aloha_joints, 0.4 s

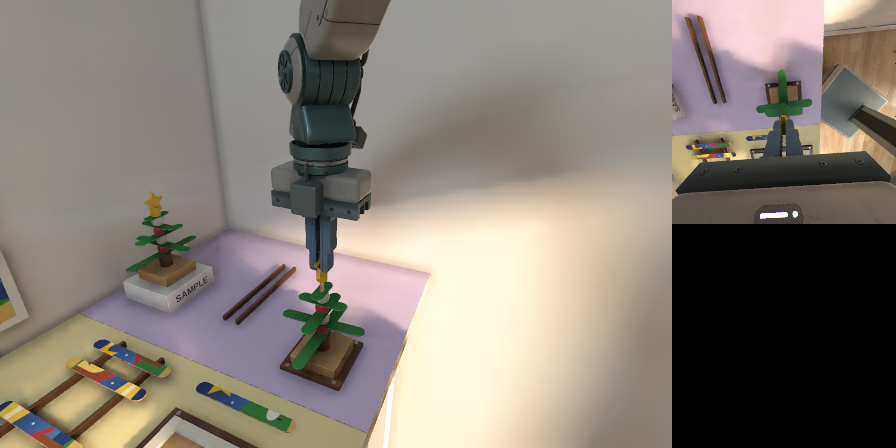R joints -32 32 -24 108 19 44 49, 532 107 164, 0 0 -100, -78 -62 0, 5. Torso joints 559. Camera 167 274 392, 81 -42 -40, -46 -89 1
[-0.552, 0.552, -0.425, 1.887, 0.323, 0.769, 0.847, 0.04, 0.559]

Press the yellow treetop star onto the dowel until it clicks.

[-0.544, 0.569, -0.417, 1.892, 0.332, 0.748, 0.838, 0.00, 0.559]
